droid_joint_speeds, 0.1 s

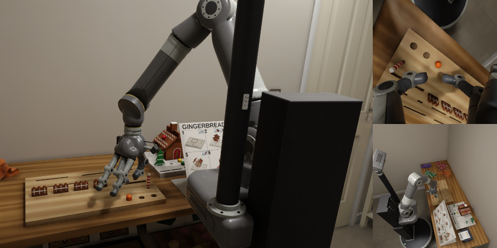R joints -21 24 21 123 -24 40 -89, 395 284 89, -1 1 -100, -65 76 1, 30, tips 0 -28 158, 30 125 157, 0 25 160, -30 124 157. Torso joints 803. Base. Camera -630 497 594, 90 -36 -26, -35 -93 7

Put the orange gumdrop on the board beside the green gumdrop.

[-0.05, 0.24, -0.03, -0.01, -0.02, -0.20, 0.14, 0.80, 0.000, 0.000, 0.000, 0.000, 0.000, 0.000, 0.000, 0.000, 0.000, 0.000, 0.000, 0.000, 0.000, 0.000, 0.000, 0.00]
